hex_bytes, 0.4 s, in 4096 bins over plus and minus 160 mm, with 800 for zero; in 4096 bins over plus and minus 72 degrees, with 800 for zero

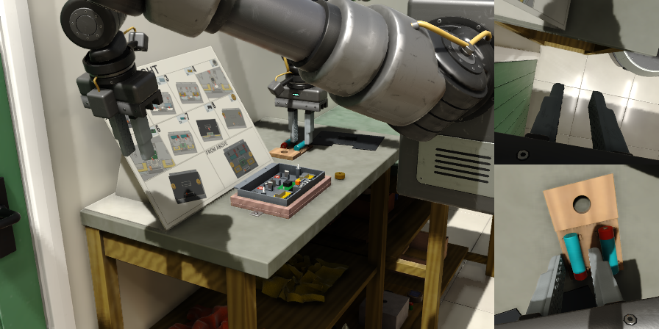R 111 454 1370, 0 100 0, -85 1 53, 26. L -171 300 873, 14 97 22, 85 0 -53, 27. Base. Camera 486, -1 35 94, 100 3 0

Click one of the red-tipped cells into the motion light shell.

7FF7FA871800800800C31800800800800800800C0F800800800
